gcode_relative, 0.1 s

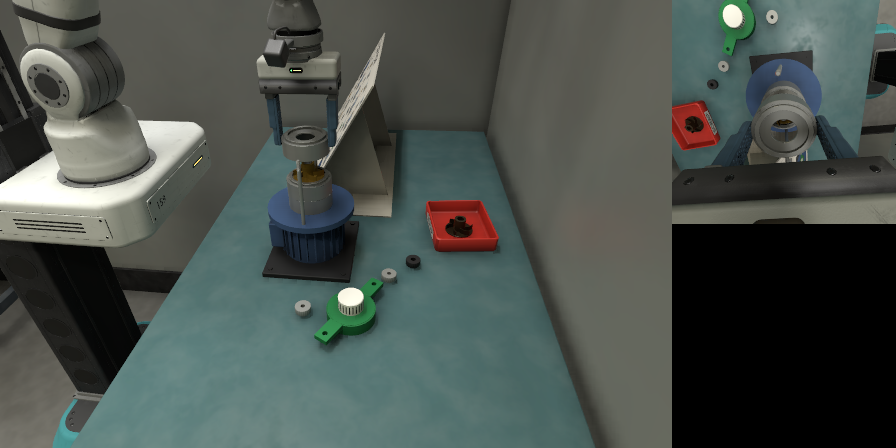R 433 -21 222, 0 0 -100, -100 -1 0, 73. Base. Camera 581 -628 491, -14 81 -57, 99 15 -3

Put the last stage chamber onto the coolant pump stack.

G91 G1 X0.3 Y0.2 Z-8.7 A0.0 B0.0 C0.0 S63.1
